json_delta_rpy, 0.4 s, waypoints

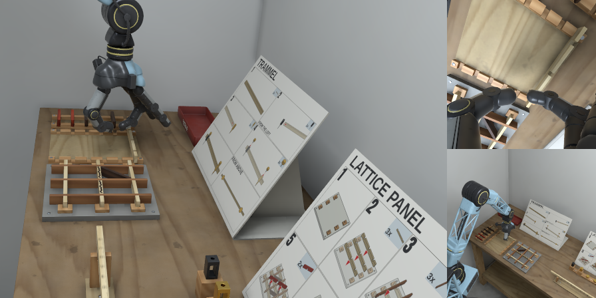R 607 -150 57, -1 0 -100, 99 16 -1, 16, tips 0 -21 157, 30 125 157, 0 19 160, -30 125 157. Camera 115 -1386 569, 51 78 -38, 86 -50 11

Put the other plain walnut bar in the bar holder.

{"arm": {"position": {"x": -50.4, "y": -141.1, "z": -5.2}, "rotation": {"roll": 0.1, "pitch": -0.6, "yaw": 17.2}, "thumb": {"thumb_x": 0.0, "thumb_y": -0.4, "thumb_z": 0.1}, "index": {"index_x": 0.0, "index_y": 0.9, "index_z": -0.5}, "middle": {"middle_x": 0.0, "middle_y": 0.1, "middle_z": -0.1}, "ring": {"ring_x": 0.0, "ring_y": 0.0, "ring_z": 0.2}}}
